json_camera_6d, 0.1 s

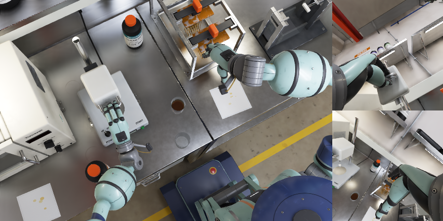R 155 -129 1039, 0 26 97, -48 -85 23, 96, tips 15 -12 123, 21 106 124, 4 106 125, -13 107 122. L -188 -17 1198, -36 -83 43, 6 44 90, 0, tips 15 -40 125, 21 -54 126, 4 -53 125, -12 -51 122. Camera 1471, 1 -26 -97
{"right": {"position": [0.155, -0.129, 1.039], "rotation": [-0.878, 0.460, -0.129, -0.478, -0.849, 0.227], "gripper": 0.096, "thumb": [0.015, -0.012, 0.123], "index": [0.021, 0.106, 0.124], "middle": [0.004, 0.106, 0.125], "ring": [-0.013, 0.107, 0.122]}, "left": {"position": [-0.188, -0.017, 1.198], "rotation": [0.930, -0.352, 0.106, 0.064, 0.441, 0.895], "gripper": 0.000, "thumb": [0.015, -0.040, 0.125], "index": [0.021, -0.054, 0.126], "middle": [0.004, -0.053, 0.125], "ring": [-0.012, -0.051, 0.122]}}

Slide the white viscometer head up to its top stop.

{"right": {"position": [0.155, -0.129, 1.039], "rotation": [-0.878, 0.460, -0.129, -0.478, -0.849, 0.226], "gripper": 0.096, "thumb": [0.015, -0.012, 0.123], "index": [0.021, 0.106, 0.124], "middle": [0.004, 0.106, 0.125], "ring": [-0.013, 0.107, 0.122]}, "left": {"position": [-0.188, -0.023, 1.177], "rotation": [0.930, -0.352, 0.107, 0.063, 0.438, 0.897], "gripper": 0.000, "thumb": [0.020, -0.076, 0.106], "index": [0.019, -0.034, 0.117], "middle": [0.004, -0.045, 0.121], "ring": [-0.012, -0.049, 0.122]}}
